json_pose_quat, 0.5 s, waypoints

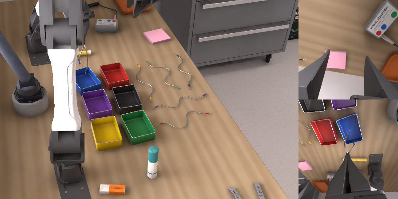R 176 46 169, 6 14 -99, -99 -8 -7, 0. L 400 292 112, -4 -3 -100, 0 100 -3, 75. Camera -12 -1057 879, 26 72 -64, 95 -32 3
{"right": {"position": [0.176, 0.046, 0.169], "rotation": [0.074, -0.733, 0.676, 0.026], "gripper": 0.000}, "left": {"position": [0.400, 0.292, 0.112], "rotation": [0.023, 0.001, -1.000, 0.016], "gripper": 0.075}}

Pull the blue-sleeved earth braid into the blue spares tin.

{"right": {"position": [0.175, 0.050, 0.169], "rotation": [0.072, -0.759, 0.646, 0.019]}}
